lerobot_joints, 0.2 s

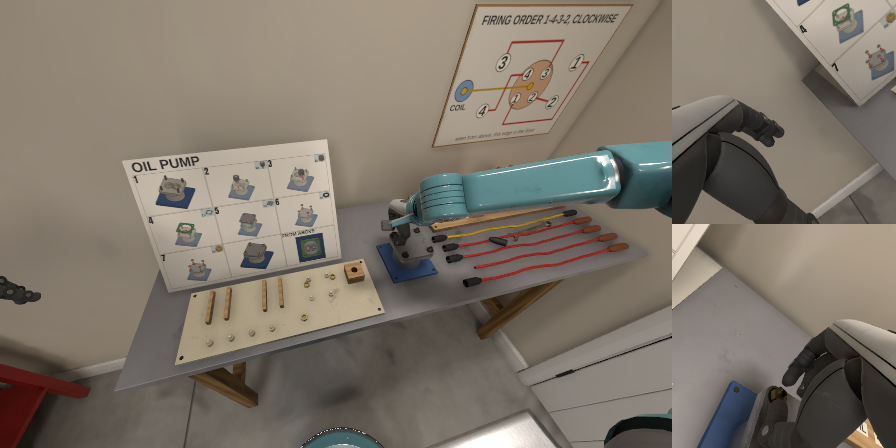R joints 114 57 -120 123 47 -65 90, 508 -260 61, 0 -1 -100, 99 -17 0, 9, tips 17 30 106, 18 64 108, 6 43 74. L joints 50 111 -44 134 77 -46 40, 398 409 151, 0 0 -100, -100 0 0, 96, tips 15 12 123, 21 -106 124, 4 -106 125. Torso joints 252. Base. Head -14 44. Camera 170 -21 480, 69 -18 -70, -25 -97 0
{"right_j1.pos": 114.2, "right_j2.pos": 56.9, "right_j3.pos": -120.5, "right_j4.pos": 122.9, "right_j5.pos": 46.9, "right_j6.pos": -65.4, "right_j7.pos": 89.8, "right_grip.pos": 9, "right_thumb_x.pos": 17.1, "right_thumb_y.pos": 29.8, "right_thumb_z.pos": 106.3, "right_index_x.pos": 17.6, "right_index_y.pos": 64.0, "right_index_z.pos": 107.9, "right_middle_x.pos": 6.2, "right_middle_y.pos": 43.1, "right_middle_z.pos": 73.7, "left_j1.pos": 49.8, "left_j2.pos": 111.1, "left_j3.pos": -44.4, "left_j4.pos": 133.6, "left_j5.pos": 76.8, "left_j6.pos": -46.0, "left_j7.pos": 39.9, "left_grip.pos": 100, "left_thumb_x.pos": 15.2, "left_thumb_y.pos": 12.0, "left_thumb_z.pos": 123.1, "left_index_x.pos": 21.2, "left_index_y.pos": -105.7, "left_index_z.pos": 124.2, "left_middle_x.pos": 4.1, "left_middle_y.pos": -106.2, "left_middle_z.pos": 125.3, "t1.pos": 252.3, "forward.pos": 0.0, "left.pos": 0.0, "turn_left.pos": 0.0, "pan.pos": -14.2, "tilt.pos": 44.4}

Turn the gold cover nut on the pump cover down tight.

{"right_j1.pos": 114.2, "right_j2.pos": 57.4, "right_j3.pos": -120.4, "right_j4.pos": 122.9, "right_j5.pos": 47.1, "right_j6.pos": -64.1, "right_j7.pos": 87.9, "right_grip.pos": 3, "right_thumb_x.pos": 18.1, "right_thumb_y.pos": 34.3, "right_thumb_z.pos": 106.3, "right_index_x.pos": 18.6, "right_index_y.pos": 59.5, "right_index_z.pos": 107.9, "right_middle_x.pos": 6.2, "right_middle_y.pos": 43.3, "right_middle_z.pos": 74.0, "left_j1.pos": 49.8, "left_j2.pos": 111.1, "left_j3.pos": -44.3, "left_j4.pos": 133.7, "left_j5.pos": 76.7, "left_j6.pos": -46.1, "left_j7.pos": 40.1, "left_grip.pos": 100, "left_thumb_x.pos": 15.2, "left_thumb_y.pos": 12.0, "left_thumb_z.pos": 123.1, "left_index_x.pos": 21.2, "left_index_y.pos": -105.7, "left_index_z.pos": 124.2, "left_middle_x.pos": 4.1, "left_middle_y.pos": -106.2, "left_middle_z.pos": 125.3, "t1.pos": 252.3, "forward.pos": 0.0, "left.pos": 0.0, "turn_left.pos": 0.0, "pan.pos": -14.2, "tilt.pos": 44.4}
